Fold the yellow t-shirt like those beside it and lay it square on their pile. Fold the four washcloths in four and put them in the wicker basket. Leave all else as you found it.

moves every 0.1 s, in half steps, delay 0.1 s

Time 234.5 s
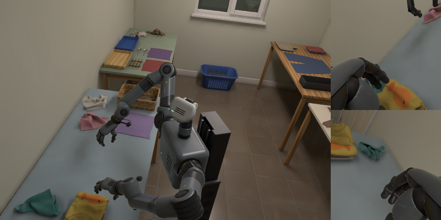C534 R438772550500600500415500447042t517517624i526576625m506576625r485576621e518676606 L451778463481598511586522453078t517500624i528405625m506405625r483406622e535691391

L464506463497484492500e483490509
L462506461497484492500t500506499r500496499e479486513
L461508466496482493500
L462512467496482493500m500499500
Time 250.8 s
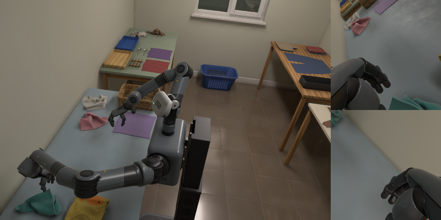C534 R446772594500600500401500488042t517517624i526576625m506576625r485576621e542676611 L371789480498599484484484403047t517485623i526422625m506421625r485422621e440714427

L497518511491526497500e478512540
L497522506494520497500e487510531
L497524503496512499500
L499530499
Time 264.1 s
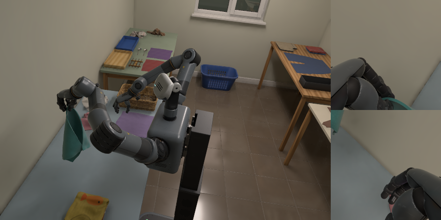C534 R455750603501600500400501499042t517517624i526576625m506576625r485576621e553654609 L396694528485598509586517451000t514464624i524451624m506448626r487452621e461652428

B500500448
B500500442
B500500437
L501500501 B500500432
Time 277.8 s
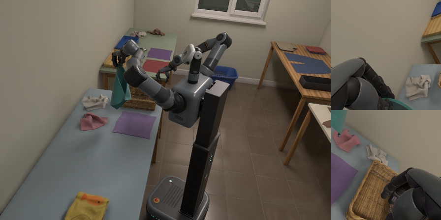C534 R509750708501600500402501520042t517517624i526576625m506576625r485576621e606653694 L437694646487598512574518435000t514463624i524451624m506448626r487452621e480652535

B500500561
B500500556
L501500501 B500500551
R503500500 B500500545
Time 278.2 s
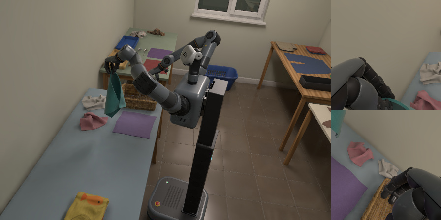C534 R492750697501600500400501503042t517517624i526576625m506576625r485576621e590653699 L431694623485598509584517449000t514463623i524451624m506448626r487452621e492652521

B500500540
B500500534
B500500529
L500498503 B500500523
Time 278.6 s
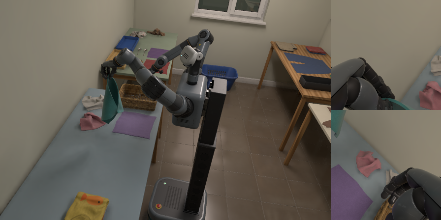C534 R483750688501600500400501492042t517517624i526576625m506576625r485576621e579653701 L430694609484598508589517458000t513463623i524451624m506448626r487452621e501652514

R501500501 L500498503500502500500 B500500517
L500500503 B500500510
hold
R501500501
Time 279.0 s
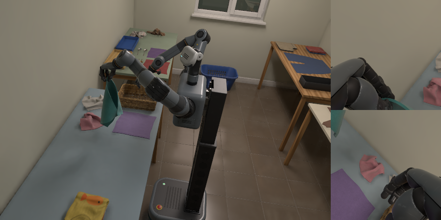C534 R480750685501600500401501489042t517517624i526576625m506576625r485576621e576654701 L429694604484598507590517461000t513463623i524451624m506448626r487452621e504652511

hold
hold
hold
hold
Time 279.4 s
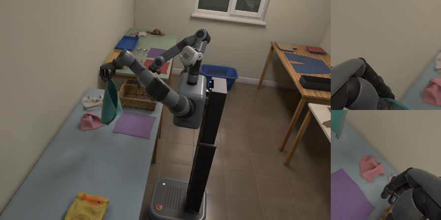C534 R480750685500600500401500489042t517517624i526576625m506576625r485576621e576654702 L429694605484598507590517460000t513463623i524451624m506448626r487452621e504652512

hold
hold
hold
hold
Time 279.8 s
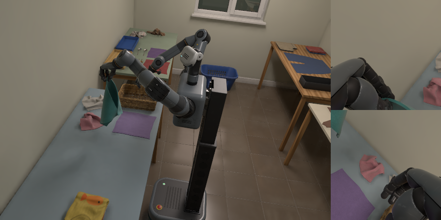C534 R480750685500600500401500489042t517517624i526576625m506576625r485576621e576654702 L429694605484598507590517460000t513463623i524451624m506448626r487452621e504652512

hold
hold
hold
hold
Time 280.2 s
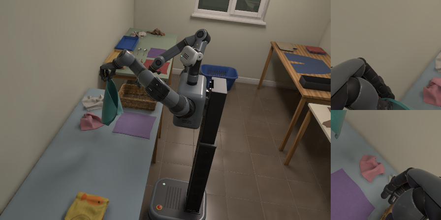C534 R480750685500600500401500489042t517517624i526576625m506576625r485576621e576654702 L429694605484598507590517460000t513463623i524451624m506448626r487452621e504652512

hold
hold
hold
hold
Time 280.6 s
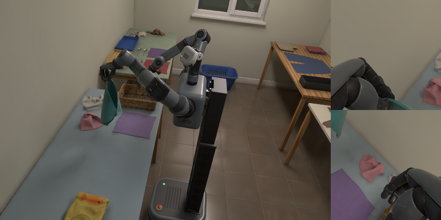C534 R480750685500600500401500489042t517517624i526576625m506576625r485576621e576654702 L429694605484598507590517460000t513463623i524451624m506448626r487452621e504652512

hold
hold
hold
hold
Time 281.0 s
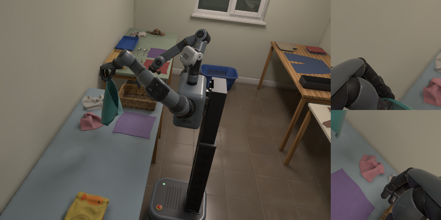C534 R480750685500600500401500489042t517517624i526576625m506576625r485576621e576654702 L429694605484598507590517460000t513463623i524451624m506448626r487452621e504652512

hold
hold
hold
hold
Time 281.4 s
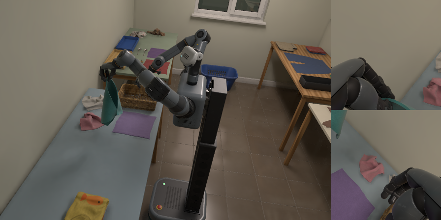C534 R480750685500600500401500489042t517517624i526576625m506576625r485576621e576654702 L429694605484598507590517460000t513463623i524451624m506448626r487452621e504652512

hold
hold
hold
hold
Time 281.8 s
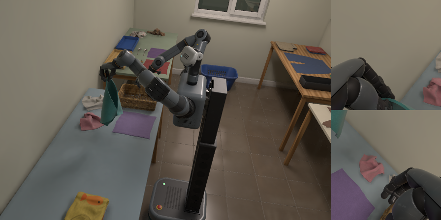C534 R480750685500600500401500489042t517517624i526576625m506576625r485576621e576654702 L429694605484598507590517460000t513463623i524451624m506448626r487452621e504652512

hold
hold
hold
hold
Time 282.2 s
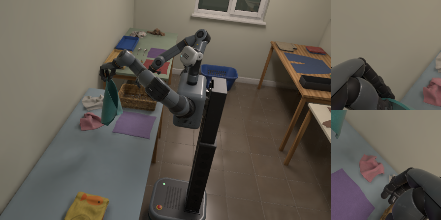C534 R480750685500600500401500489042t517517624i526576625m506576625r485576621e576654702 L429694605484598507590517460000t513463623i524451624m506448626r487452621e504652512

L499500499500498500500
L498502496500496500500
L496504493500492500500
L493506490500488500500
L490508488500482497500
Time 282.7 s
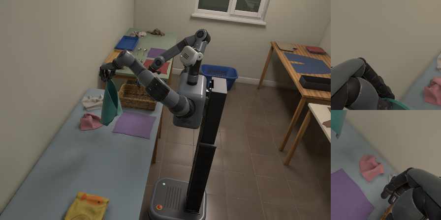C534 R480750685500600500401500489042t517517624i526576625m506576625r485576621e576654702 L429694604484598507592517464000t513463623i524451624m506448626r487452621e504652512

L490510485500480497500
L488510483500478500500
L487512482500476500500
L484514479500472497500
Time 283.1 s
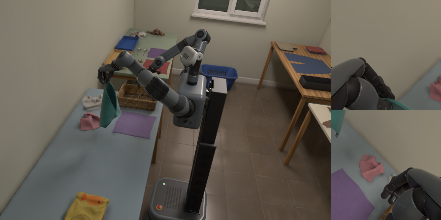C534 R480750685500600500401500489042t517517624i526576625m506576625r485576621e576654702 L426697600484599505596516479000t513463623i524452624m506448626r487452621e503651513

L484514476500470497500
L484514476499468499500e496488518
L482516475499466499500e495488523
L480516475500466497500e492492523
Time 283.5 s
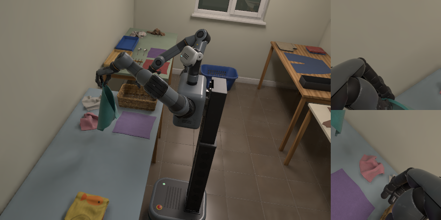C534 R480750685501600500401501489042t517517624i526576625m506576625r485576621e576653702 L422700595485599501599515501000t513463623i524452624m506448626r487452621e502649517

L480516475500466497500e489494523
L481516474500466497500e488494524
L481518474500464497500
L481518474500466497500
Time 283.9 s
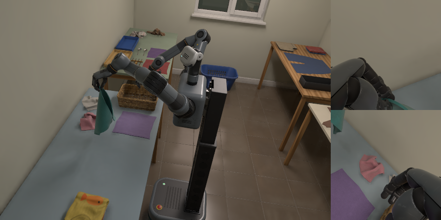C534 R480750685500600500401500489042t517517624i526576625m506576625r485576621e576654701 L418703589488599498596512527000t512463623i524452624m506448626r487452621e499648522

L481516476499468499500
L481514476499468499500
L484514476500468497500
L485514478501470499500
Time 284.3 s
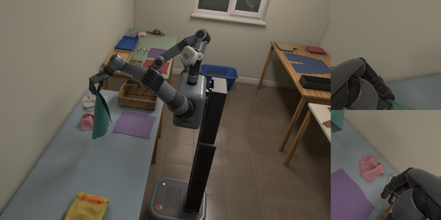C534 R480750685500600500401500489042t517517624i526576625m506576625r485576621e576654701 L414707584490599495586511549000t512463623i523453624m506448626r487452621e496649527

L485512481500474500500
L485510481499476499500e489498523
L488510483500480497500e491498521
L490508488500482500500
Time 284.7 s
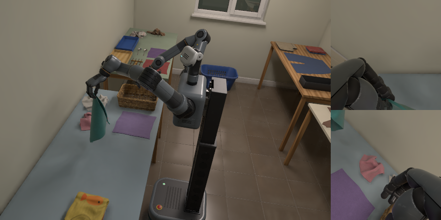C534 R480750685500600500401500489042t517517624i526576625m506576625r485576621e576653702 L411710579493600494575509565000t512463623i523453624m506448626r487452621e493649531

L493508490500486500500
L496504493500490500500
L497502494499494499500
hold
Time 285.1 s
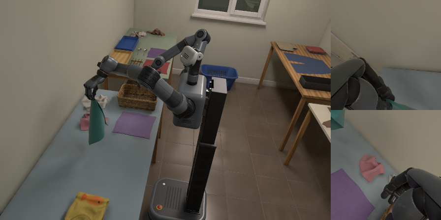C534 R480750685501600500401500489042t517517624i526576625m506576625r485576621e576653702 L409711577494600494569509572000t512463623i523453624m506448626r487452621e492649533

hold
hold
hold
hold
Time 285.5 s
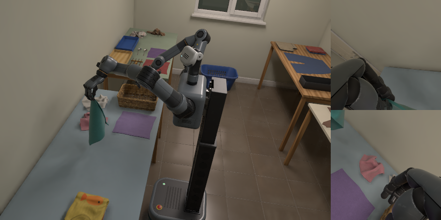C534 R480750685500600500401500489042t517517624i526576625m506576625r485576621e576654702 L409711577494600493568509572000t512463623i523453624m506447626r487452621e492649533

hold
hold
hold
hold
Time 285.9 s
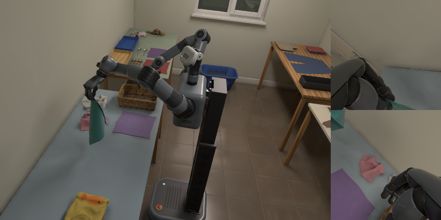C534 R480750685500600500401500489042t517517624i526576625m506576625r485576621e576654702 L409711577494600493569509572000t512463623i523453624m506447626r487452621e492649533

hold
hold
hold
hold
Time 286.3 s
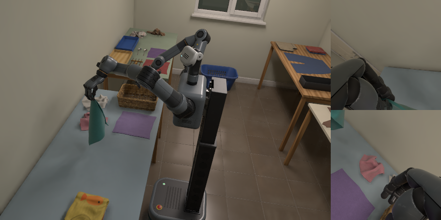C534 R480750685500600500401500489042t517517624i526576625m506576625r485576621e576654702 L409711577494600493569509572000t512463623i523453624m506447626r487452621e492649533

hold
hold
hold
hold
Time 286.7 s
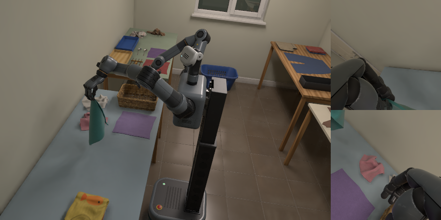C534 R480750685501600500401500489042t517517624i526576625m506576625r485576621e576654702 L409711577494600493569509572000t512463623i523453624m506447626r487452621e492649533

hold
hold
hold
hold
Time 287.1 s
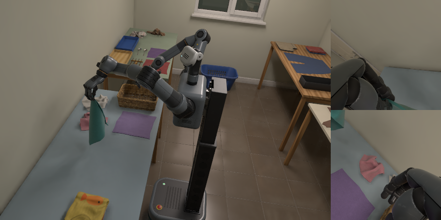C534 R480750685500600500401500489042t517517624i526576625m506576625r485576621e576654702 L409711577494600493569509572000t512463623i523453624m506447626r487452621e492649533

hold
hold
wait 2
R499500499499500501500
R493500496499498504500
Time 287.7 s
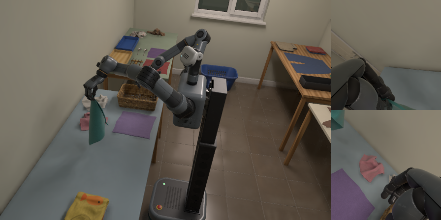C534 R480750685500600500401500489042t517517624i526576625m506576625r485576621e576654702 L409711577494600493569509572000t512463623i523453624m506447626r487452621e492649533

R487498493496498507500
R480498489493498510500
R473498485492496514500
R467496483492496517500
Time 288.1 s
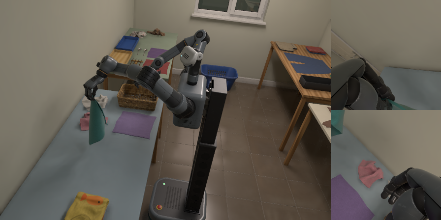C534 R475750683493600495401492487042t517517624i526576625m506576625r485576621e575657706 L409711577494600493569509572000t512463623i523453624m506447626r487452621e492649533

R463494478489496520500
R458494471486494523500
R454494467485494524500
R451492465484496526500
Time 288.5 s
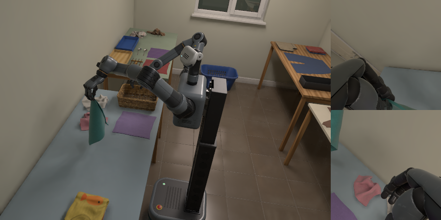C534 R466748677477596486404475484042t517517624i526576625m506576625r485576621e572666716 L410711577494600493569509572000t512463623i523453624m506447626r487452621e492649533

R448490462481498529500
R448488456481498532500
R448486451481498532500
R449484446480500530500
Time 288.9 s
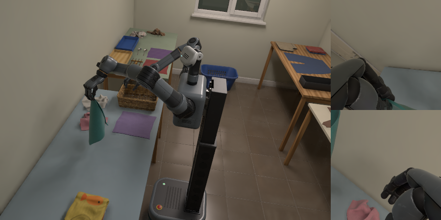C534 R454745667458586472413453488042t517517624i526576625m506576625r485576621e565681725 L409711577494600493569509572000t512463623i523453624m506447626r487452621e492649533

R450482439477500530500
R454482435477502530500e440590526
R457482429478502529500e433590516
R464480422478502526500e427588505
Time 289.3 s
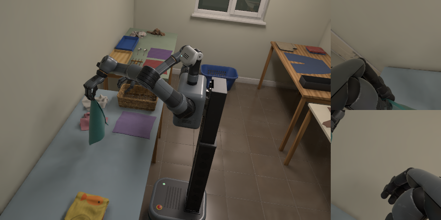C534 R443740652440569459425434498042t517517624i526576625m506576625r485576621e552700731 L409711577494600493569509572000t512463623i523453624m506447626r487452621e492649533

R468480420475504523500e425592495
R474476417474506522500e419586484
R478478419469510518500e420588474
R480476426462514511500e421582464
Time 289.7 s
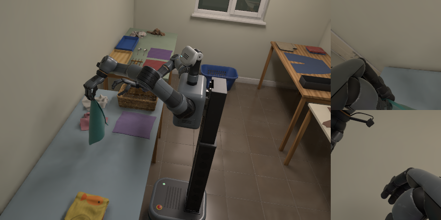C534 R437735635429550450436425515042t517517624i526576625m506576625r485576621e535719728 L409711577494600493569509572000t512463623i523453624m506447626r487452621e492650533

R481480433453516503500e424578453
R483488440449520496500e425570445
R486496445447522489500e428562437
R490508449447524483500e434558432
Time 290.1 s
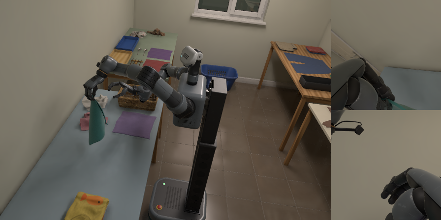C534 R433731621423533446439439550042t517517624i526576625m506576625r485576621e519734717 L409711577494600493569509572000t512463623i523453624m506447626r487452621e492649533

R496522452450524477500e440550429
R502534452457524476500e446544427
R509540450465522475500e454540423
R516542451471520475500e463534426
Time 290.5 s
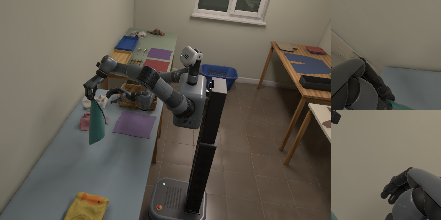C534 R432738611419529449442470576042t517517624i526576625m506576625r485576621e508744701 L409711577494600493569509572000t512463623i523453624m506447626r487452621e492649533

R521540451478518477500e468528429
R527536454484518479500e473524433
R530530457488516481500e477520437
R529526461490512482500e481516444
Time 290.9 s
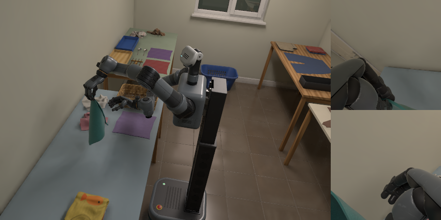C534 R438746601418536455449490586042t517517624i526576625m506576625r485576621e502749687 L409711577494600493569509572000t512463623i523453624m506447626r487452621e492649533

R527520465491510486500e487512452
R525516471494508489500e490508461
R521514478497506492500e493506469
R517508485498504493500e497504477
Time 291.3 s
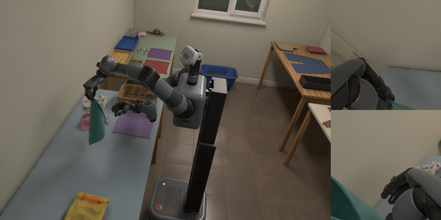C534 R443750595419541459454499589042t517517624i526576625m506576625r485576621e500752678 L409711577494600493569509572000t512463623i523453624m506447626r487452621e492649533

R510504490e497502486
R504502496
hold
hold
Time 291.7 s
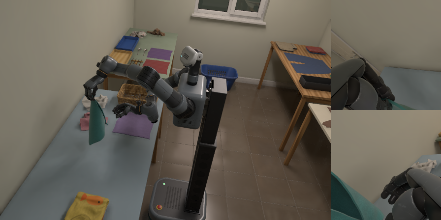C534 R444751593419542459455500589042t517517624i526576625m506576625r485576621e499752676 L409711577494600493569509572000t512463623i523453624m506447626r487452621e492649533

hold
R493498496500504500500
R486498492500506500500e504512476
R477500489500508500500e510520469
R474500489500510500500e512522464
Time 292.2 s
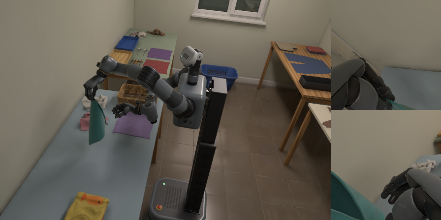C534 R442750592418542461458500591042t517517624i526576625m506576625r485576621e500754672 L409711577494600493569509572000t512463623i523453624m506447626r487452621e492649533

R471498489500512500500e510522460
R469500490500512500500e510520457
R466500492500512500500e512518459
R466502498500512500500e513516463
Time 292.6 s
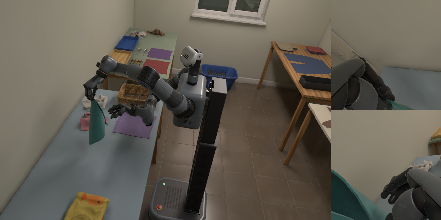C534 R435750590415542469465500594042t517517624i526576625m506576625r485576621e502758663 L409711577494600493569509572000t512463623i523453624m506447626r487452621e492649533

R466504504e513514474
R468502505500502500500
R469506507
R472506506
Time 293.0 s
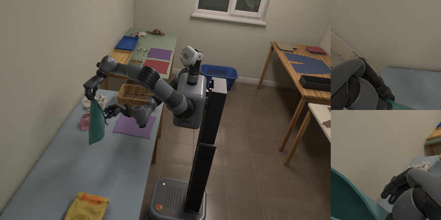C534 R428751591414543473470500595042t517517624i526576625m506576625r485576621e503760659 L409711577494600493569509572000t512463623i523453624m506447626r487452621e492649533

R478506506
R482506505
hold
hold
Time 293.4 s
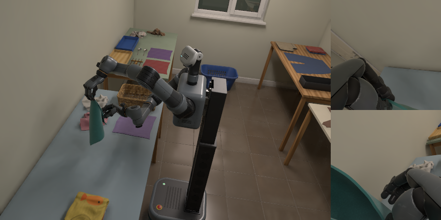C534 R423752592414543473470500595042t517517624i526576625m506576625r485576621e503759660 L409711577494600493569509572000t512463623i523453624m506447626r487452621e492649533

hold
hold
R500500500
hold
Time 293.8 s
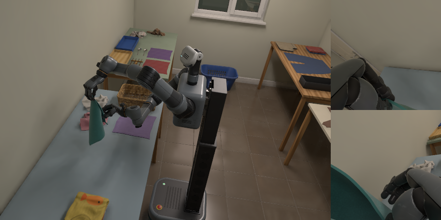C534 R423752592414543473470500595042t517517624i526576625m506576625r485576621e503759660 L409711577494600493569509572000t512463623i523453624m506447626r487452621e492649533

hold
hold
hold
hold
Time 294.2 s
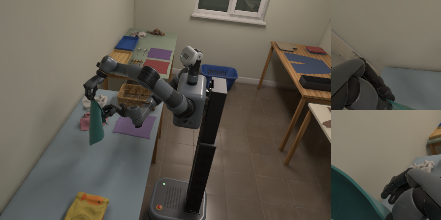C534 R423752592414543473470500595042t517517624i526576625m506576625r485576621e503759660 L409711577494600493569509572000t512463623i523453624m506447626r487452621e492649533

hold
hold
hold
hold
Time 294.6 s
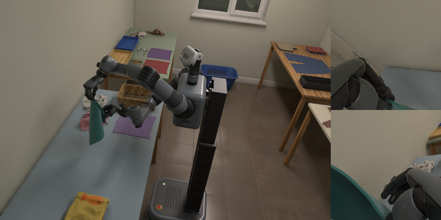C534 R423752592414543473470500595042t517517624i526576625m506576625r485576621e503759660 L409711577494600493569509572000t512463623i523453624m506447626r487452621e492649533

hold
hold
hold
hold
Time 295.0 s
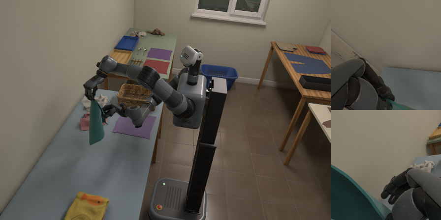C534 R423752592414543473470500595042t517517624i526576625m506576625r485576621e503759660 L409711577494600493569509572000t512463623i523453624m506447626r487452621e492649533

hold
hold
hold
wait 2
R501504496t500502500i500498500m500497500r500498500
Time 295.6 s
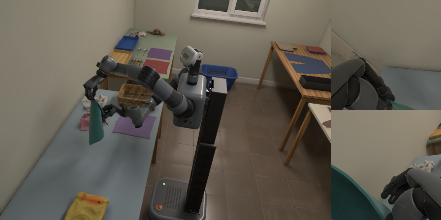C534 R423752592414543473470500595042t517517624i526576625m506576625r485576621e503759660 L409711577494600493569509572000t512463623i523453624m506447626r487452621e492649533

R501510493t500505500i500495500m500494500r500495500
R500514492t500505500i500495500m500494500r500495500
R498516493t500505500i500495500m500494500r500495500
R497518492t500505500i499495500m500494500r500495500
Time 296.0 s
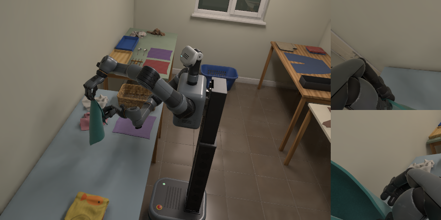C534 R423755591414543473470500595033t517522624i526571625m506570625r485571621e503760658 L409711577494600493569509572000t512463623i523453624m506447626r487452621e492649533

R497518492t500505500i499495500m500494500r500495500
R500514492t500505500i499495500m500494500r500494500
R501510493t500505500i499494500m500494500r500494500
R501506493t500506500i499494500m500494500r501494500
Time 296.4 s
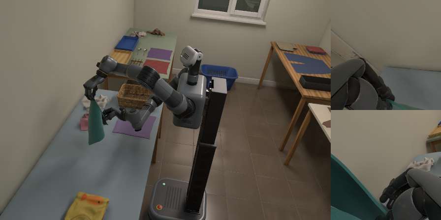C534 R423758589414543473470500595020t517528624i525565625m506563625r486565621e504760657 L409711577494600493569509572000t512463623i523453624m506447626r487452621e492649533

R501502493t500506500i499494500m500494500r501494500
R503498494t500506499i499494499m500494499r501494500
R501498496t500506499i499494499m500494499r501494500
R501500496t500505500i499495500m500494500r501494500
